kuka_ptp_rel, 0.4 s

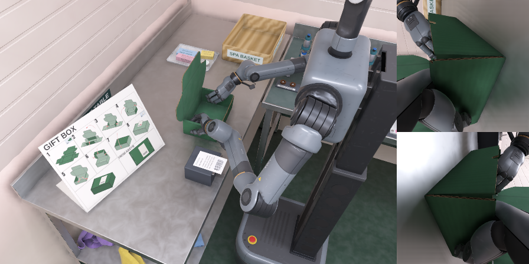R joints -10 45 -24 116 50 -30 -80, 507 -213 31, 73 -7 -68, 8 100 -2, 5, tips 16 38 123, 25 58 124, 6 60 124, -14 61 121. L joints 13 37 -60 106 -8 -31 -16, 511 18 36, 74 8 -67, -10 100 1, 3, tips 16 -38 122, 24 -57 123, 6 -58 123, -14 -59 120. Torso joints 739. Base. Camera 126 924 1099, 25 -63 -74, -93 -37 0

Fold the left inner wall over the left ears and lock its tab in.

R: PTP_REL {A1 0.36, A2 -0.03, A3 -0.09, A4 -0.31, A5 0.22, A6 -0.12, A7 -0.02}
R: GRIP(0.0)
L: PTP_REL {A1 -0.15, A2 -1.01, A3 0.01, A4 -2.23, A5 -0.60, A6 1.38, A7 0.09}
L: GRIP(0.0)
L: SET_thumb({thumb_x 0.1, thumb_y -1.5, thumb_z -0.6})
L: SET_index({index_x -0.4, index_y 1.9, index_z -0.9})
L: SET_ring({ring_x -0.9, ring_y -1.5, ring_z 1.1})
SET_base({forward 0.0, left 0.0, turn_left 0.07})
